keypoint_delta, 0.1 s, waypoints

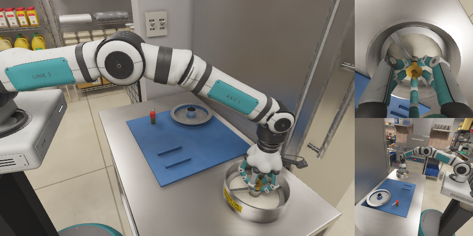R 256 547 468, 0 100 0, -97 0 -22, 36, tips 0 -25 147, 25 -8 147, 16 22 147, -14 22 147, -24 -7 146. Base. Camera 1435, 0 54 84, 100 0 0

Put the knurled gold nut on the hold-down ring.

R499501500506499502493499498t500494500i505499500m503504500r496503500l495498500 B500500500
